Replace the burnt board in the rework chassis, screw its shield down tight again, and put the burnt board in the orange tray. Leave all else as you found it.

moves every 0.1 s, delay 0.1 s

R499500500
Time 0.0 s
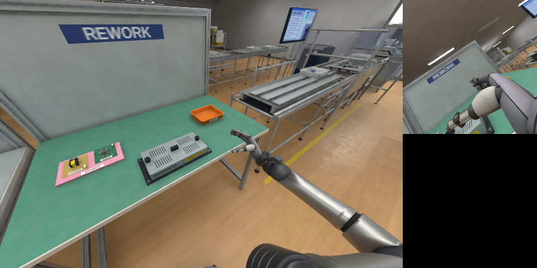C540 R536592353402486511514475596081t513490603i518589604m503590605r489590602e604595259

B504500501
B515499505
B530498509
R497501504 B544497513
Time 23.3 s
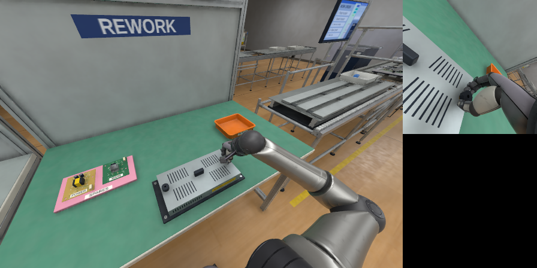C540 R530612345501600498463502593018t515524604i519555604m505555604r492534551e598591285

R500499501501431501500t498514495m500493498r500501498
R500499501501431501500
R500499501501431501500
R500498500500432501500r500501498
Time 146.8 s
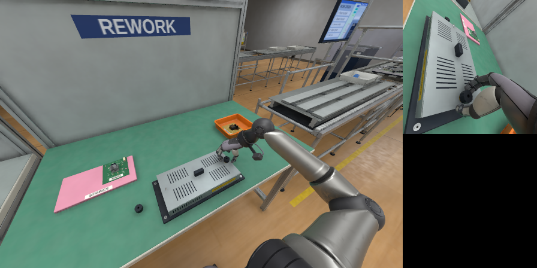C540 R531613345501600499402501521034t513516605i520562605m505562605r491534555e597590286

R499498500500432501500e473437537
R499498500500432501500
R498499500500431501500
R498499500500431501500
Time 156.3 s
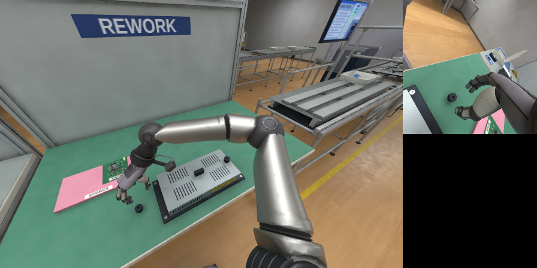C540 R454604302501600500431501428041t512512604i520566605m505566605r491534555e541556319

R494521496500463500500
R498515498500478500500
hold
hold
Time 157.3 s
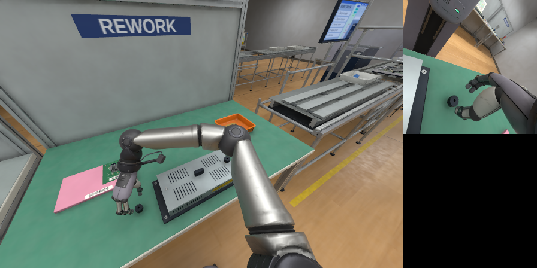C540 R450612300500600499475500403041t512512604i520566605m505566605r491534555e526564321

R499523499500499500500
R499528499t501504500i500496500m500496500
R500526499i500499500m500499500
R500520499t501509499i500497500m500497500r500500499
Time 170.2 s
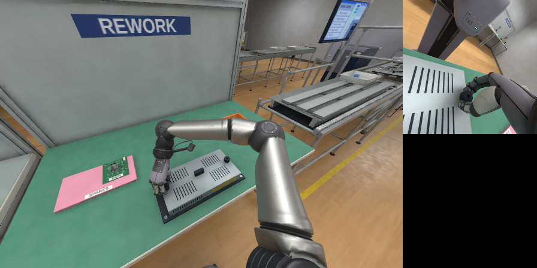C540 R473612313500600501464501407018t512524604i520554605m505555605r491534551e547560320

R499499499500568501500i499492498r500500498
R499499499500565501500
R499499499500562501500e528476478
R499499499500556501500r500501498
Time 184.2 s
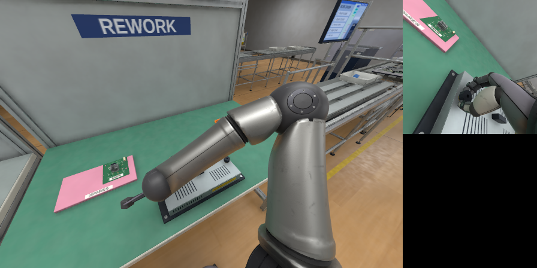C540 R473612313500600500487500599018t513524604i521555605m505554604r491536548e543530302

R500499500500531500500t501507498i499497499m500497499
R500499500500516500500t501500500i500501500m500501500r500499500
Rt500499500i500502500m501502500r500499501
R500500500500502500500t500498500i500503500m500503500
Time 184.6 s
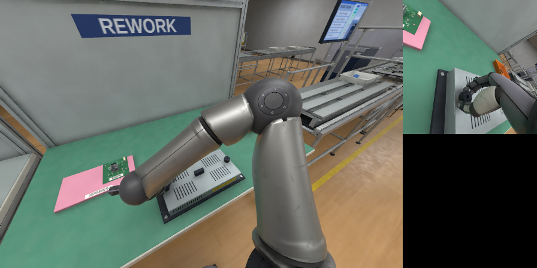C540 R473612313500600500522500597021t513522605i520555605m505555605r491536547e531528300

Rt500497500i500504500m500504500
Rt500495500i500506500m500505500r500499502
Rt500495500m500504500r500499504
Rt500497500r500499505
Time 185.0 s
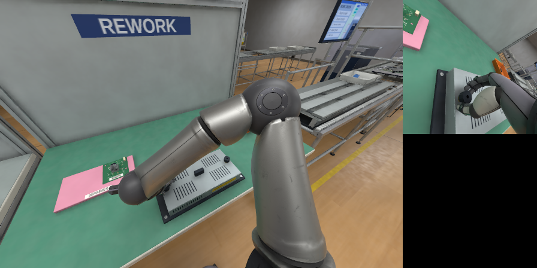C540 R473612313500600500524500597029t513518605i520560605m506560605r492535549e530528300

Rm500502500r500499505
R499499499500496500500
R499499499500486500500r500500502
R500499499500472500500e526504506
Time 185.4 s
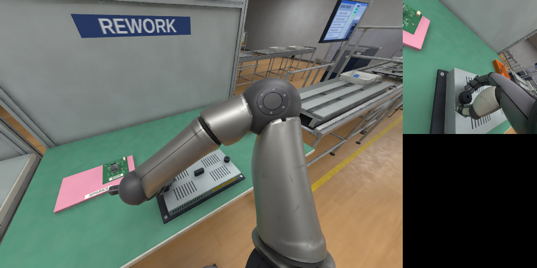C540 R473612313500600500521500598033t513516605i520562605m506562605r492533554e530528300

R500499499500455500500r500500501
R500499499500442500500
R500499499500435500500e566524511
R500499499500434500500
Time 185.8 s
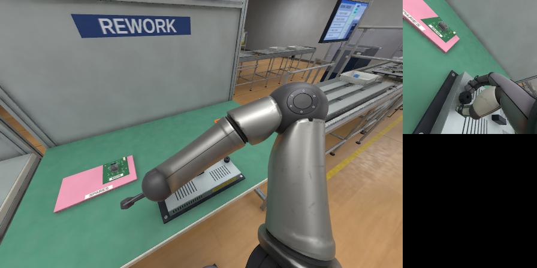C540 R472612313501600500466500594034t513516605i520562605m506563605r492534555e543530302

R500499499500439501500
R500500500500445501500
R499499500500450501500
R499499500500452500500
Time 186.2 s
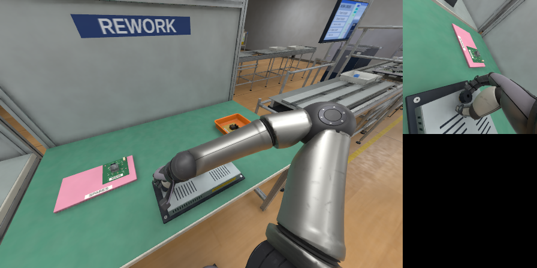C540 R473612313500600499412501547034t513516605i520562605m506563605r492534555e562540305

R499499500501453501500
R499500500500452500500
R499500500500449500500
R499499500500444500500
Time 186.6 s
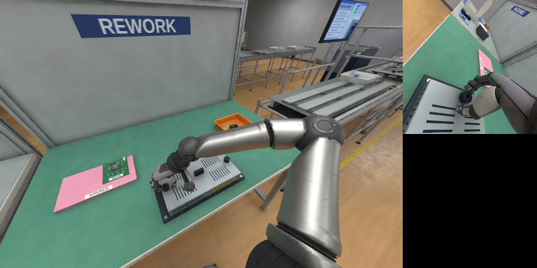C540 R472612313501600500400501491034t513516605i520562605m506563605r492534555e567549309

R499499499500439501500
R499499499500434501500
R499500499500432501500
R499500499500431501500e448512517
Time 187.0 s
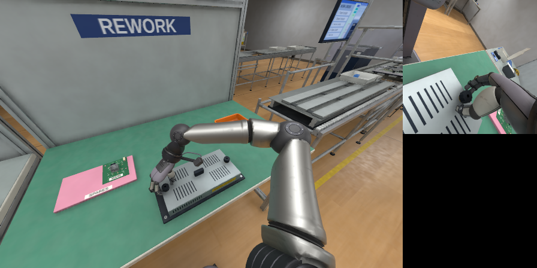C540 R473612313501600500433501426034t513516605i520562605m506563605r492534555e559558316

R499499498500432500500
R499499498500432500500
R499499499500432499500
R499500499500435499500
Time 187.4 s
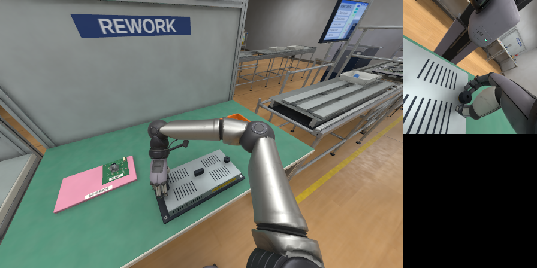C540 R473612313499600500510500400034t513516605i520562605m506563605r492534555e541561320

R500500499501445499500e462487493
R500500499501458500500e473484492
R500499499501475500500e486493496
Re496509502
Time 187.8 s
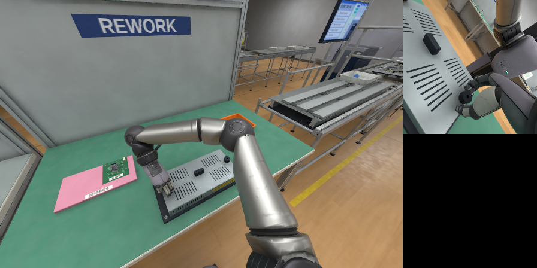C540 R473612313500600499567500426034t513516605i520562605m506563605r492534555e527558319

Re502521506
Rt500503500i499498500m500498500e503525507
Rt500511500i499489500m500490500
Rt500512500i500488500m500489500
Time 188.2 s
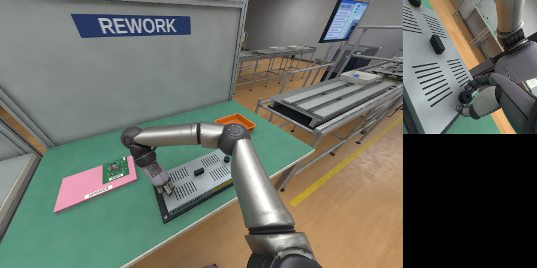C540 R472612313500600499571500430031t513517605i520561605m506561605r492534555e526563320

R500499499501509500500t500504500i500496500m500497500
R500499499500521500500t501506498i499498499m500499499r500500499
R500500500500538500500t501513496i499496498m499497498r500500498
R500500500500552500500t502517494i499493497m499494497r500500497
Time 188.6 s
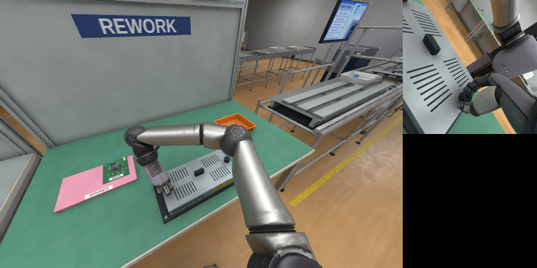C540 R473612313500600500560500420020t512523605i520556605m506556605r492534555e528565321

R500499499500561500500t502514496m500495498
R500499499500565500500t503511497i499494499r500500498
R500498498500565500500t503512496i499494498r500500498e553500495
R500498499500566500500t503514495i498493498m500494498r500500498
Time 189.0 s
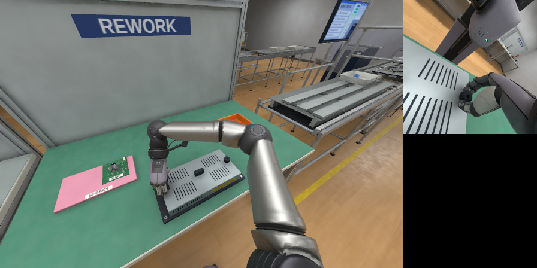C540 R472612313500600501491501400019t512524604i520556605m506556604r492534552e541564321

R500499499500566500500r500500498
R500499499500566501500t503516495i498491498m499493498r500500498
R500498498500564501500r500501498
R500498499500563501500e535485480
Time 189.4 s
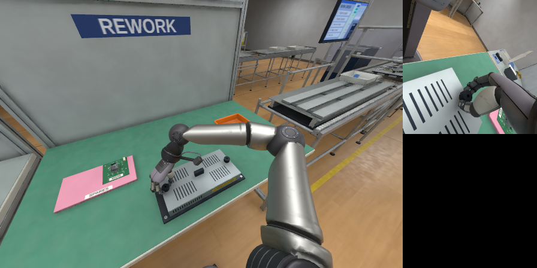C540 R473612313501600501422501438018t513525604i520556605m505555604r492534550e559562317

R499499499500560501500
R499499499500556501500t502515496r500501499
R499498499500554501500e503473487
R499499499500553501500
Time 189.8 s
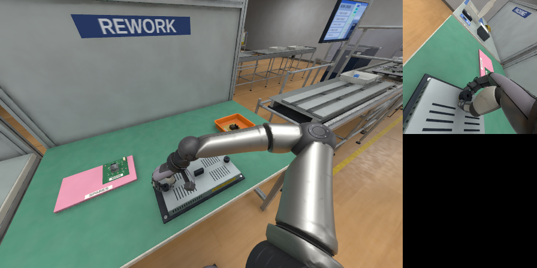C540 R473612313501600500400501505018t513525604i520556605m505555605r492535548e568555311

R499499499500553501500
R499499499500556500500t501515495r500501499
R499499500500560500500
R499499500500564500500
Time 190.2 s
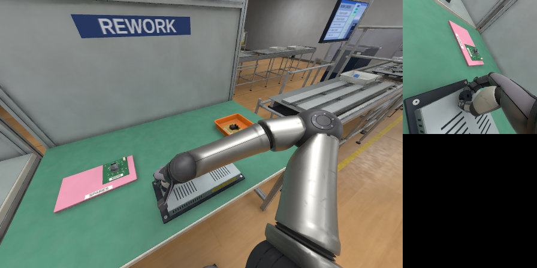C540 R473612313501600499424501565018t513525604i520556605m505555605r492536547e563546308

R499499500501566501500t502514496
R499498500501560501500t502510497i499494498m500496499
R499498500501550500500t504511497i499494498e451486494
R499499500500537500500t506514496i499493498
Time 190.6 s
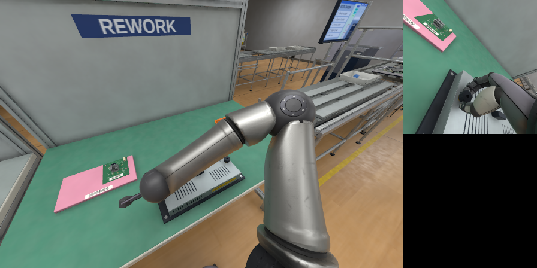C540 R473612313500600500490500599018t509524604i520555605m505555605r492536547e543535307

R500499500500528500500t507516496m500495498
R499499499500518500500t508517495i499492498m500494498
hold
R498499500t509516495m500496498
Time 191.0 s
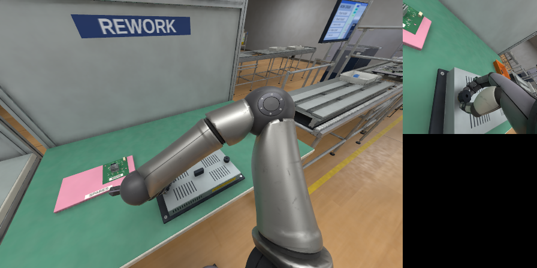C540 R473612313500600500522500598016t508525604i520555605m505553604r492536547e533533305

Ri498491497
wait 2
R498499500500506500500t511516495
R498499500500514500500e490501500
R498499500500520500500
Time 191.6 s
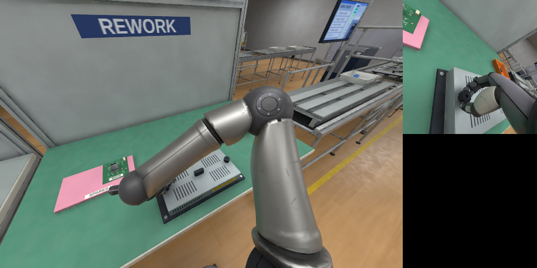C540 R473612313500600500525500597016t508525604i520554605m505553604r492536547e531532305

R498499500500522501500
R498499500500523501500t512516494
R498499501500524501500e485503500
R498499501500524500500
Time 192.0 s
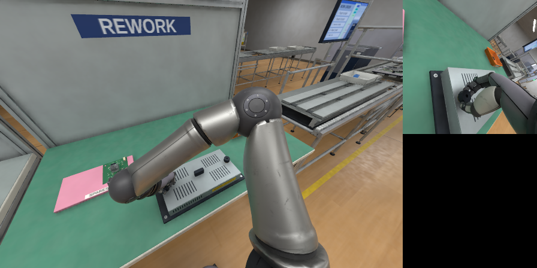C540 R473612313500600500548500588016t508525604i521554605m505553604r492536547e526532304

R498499501500523500500
R498499501500518500500
hold
hold
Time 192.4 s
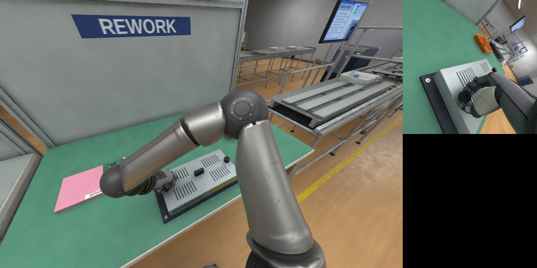C540 R473612313501600501570499572016t508525603i521554605m505554604r492536547e521533304

R499499501
hold
R499500500500500500500t514516495i497490497
hold
hold
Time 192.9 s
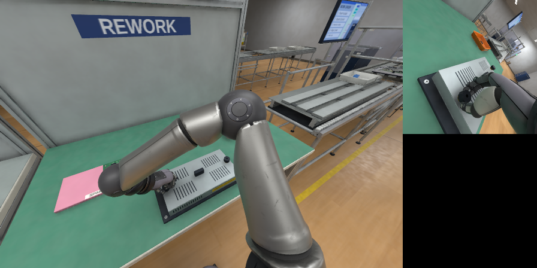C540 R473612313501600501572499570016t508525603i520555605m505554604r492536547e521533304

hold
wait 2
R498499502499501501500t507510498i499494498m500499500
R497499503t501502500i500499500m500499500
Rt500499500i500501500m500501500
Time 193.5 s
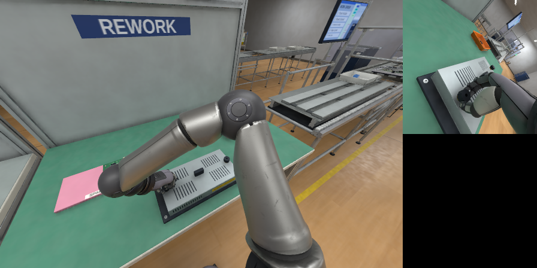C540 R473612313501600501572499569016t509525604i519555605m505552604r492536547e520533304

R497498502t501498500i500503500m500503500
R498491501t502497500i500504500m500504500
R500482502500499501500t503494500i500506500m500506500r500499501
R508473507501496504500t504494500i500504500m500507500r500499504
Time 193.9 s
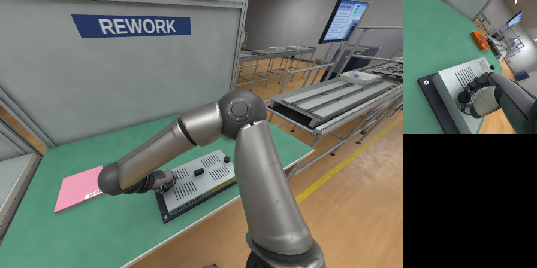C540 R473611313501600500573499569023t508522604i519558605m505556604r492536547e521533304

R517469514502493507500t503496500m500505501r500498505e543491499
R529471525504490509500t502490500i500509500m500511501r500498505e561496502
R538476534504488510500t501486501i500515500m500515501r500499504e572504502
R543480539505486511500r500500503e581512499
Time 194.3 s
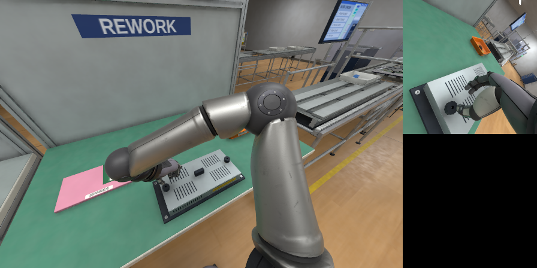C540 R477601318494600502568503574036t512515604i519563605m505563605r492534552e534530303

R546482539506485512500r500500502e586523495
R549484535507484513500r500500502e590537490
R551485531507484513500r500500501e591556487
R553486525507484514500e587582485
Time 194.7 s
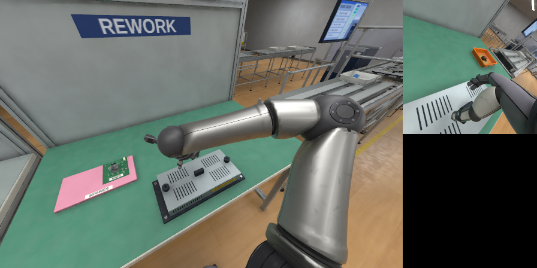C540 R493594332478597506553506585061t512503605i519577605m505576605r492534555e564537302

R556487521507484513500t500494500i500505500m500505500e576599478
R560488516506485513500t500487498i500510500m500513500
R562489511506486512500i500510499e543601460
R562491506506486512500i500507499e527589455
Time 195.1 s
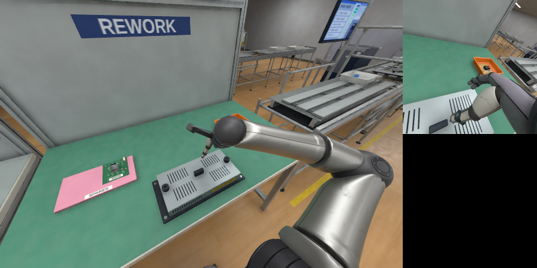C540 R512589340460592508533506594072t512497605i520582606m505581606r492534555e592568294

R562492503506487511500
R560493501506487511500m500501500
R554493500505488510500e502543465
R542495500504490508500e501526473
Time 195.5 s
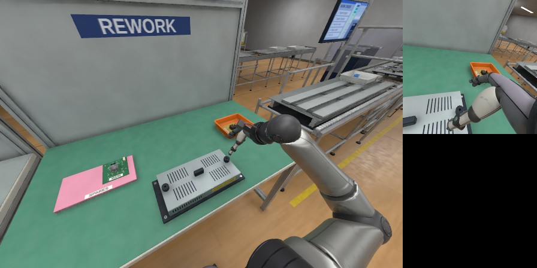C540 R533586342446584506516503599081t512490603i520588605m505589605r492534555e599597279

R529496500503493505500e500514483
R515498499502496503500
hold
hold
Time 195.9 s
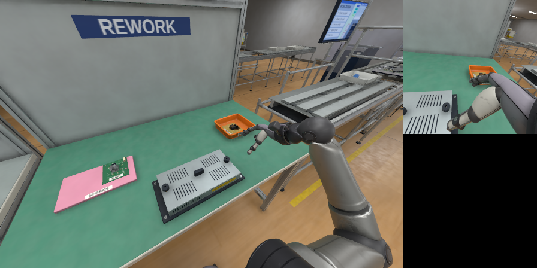C540 R546585342439579504506500600081t512490603i520588605m505589605r492534555e599605272

R499499500
hold
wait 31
R491506501499500491500t500505502i500498501m500498500
R483513503498500482500t500516502i500489501m500489500
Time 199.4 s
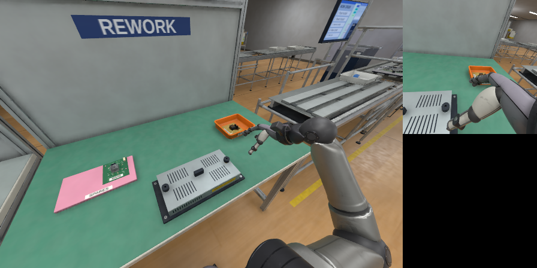C540 R546584342438579504506500600081t512490603i520588605m505589605r492534555e599605272

R473522505498501473500t500516501i500488501m500488500
R467528506498501468500i500489500m500489500
R465532506498501464500t500508499i500491499m500488500
R467535505498501464500t500506500i500491500m500489500
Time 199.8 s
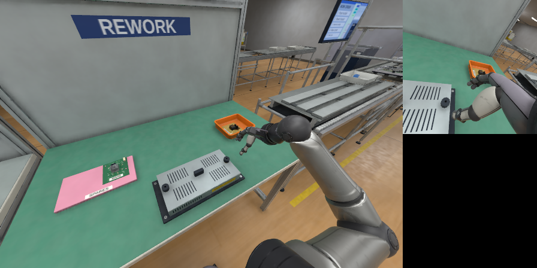C540 R539592343462593502507500600059t512505605i519576606m505578605r492534555e600595277

R475537504499500472500t500507500i500499500m500498500
R484538502499500483500t501512499i500498500m500498499r500500498
R493534501499500492500t500504500i500496500m500495500r500500501
R497526500t500506500i500491500m500490500r500500501
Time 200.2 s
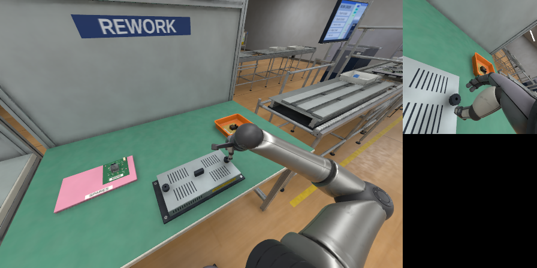C540 R531605345497600500507500600044t513514604i519570606m505570605r492534555e597581289

R498515499t500509500i501488500m500488500r500500501
R499507499t500510500i500487500m500488500
Rt500509500i500488500m500489500
Rt500501499i500499499m500500499r500500499
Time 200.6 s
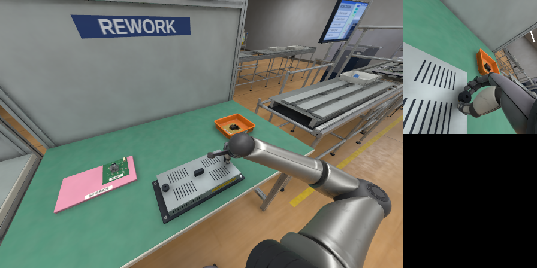C540 R531612345500600499507501600023t513522604i520558606m505558605r492534556e597581289

Rt501507497i499499498m500499498r500500498
Rt501514495i499496497m500497497r500500497
hold
Rt501515496i499493499m500493498r500500498
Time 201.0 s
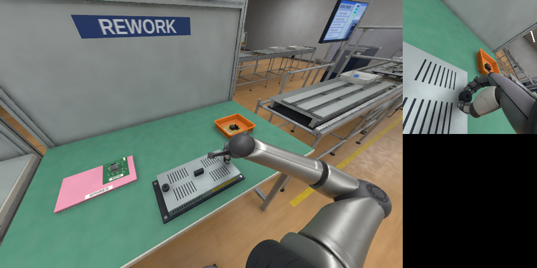C540 R531612345500600499507501600020t513523604i520556605m505556604r492534554e597581289

R499499501501502500500r500500498
R499499501501505500500r500500498
R499499500500509500500i499493498r500500498
R499499500500514500500m500495498r500500498
